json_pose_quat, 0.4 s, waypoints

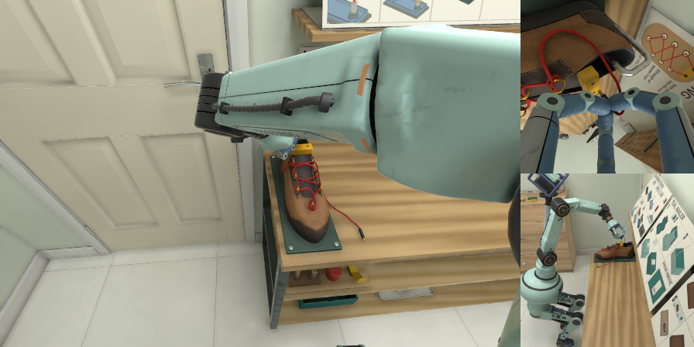R 520 82 979, 51 -59 -62, 53 -36 77, 0, tips 0 -4 130, 9 5 134, -9 3 134. Base. Head -5 46. Camera 92 204 1305, 69 -6 -72, -8 -100 0
{"arm": {"position": [0.520, 0.082, 0.979], "rotation": [0.418, 0.815, 0.383, 0.117], "gripper": 0.000, "thumb": [0.000, -0.004, 0.130], "index": [0.009, 0.005, 0.134], "middle": [-0.009, 0.003, 0.134]}, "base": [0.000, 0.000, 0.000], "head": [-0.082, 0.799]}

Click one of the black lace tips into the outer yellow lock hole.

{"arm": {"position": [0.519, 0.082, 0.970], "rotation": [0.431, 0.803, 0.394, 0.121], "gripper": 0.003, "thumb": [0.000, 0.005, 0.123], "index": [-0.010, -0.005, 0.116], "middle": [0.011, -0.006, 0.116]}, "head": [-0.085, 0.799]}
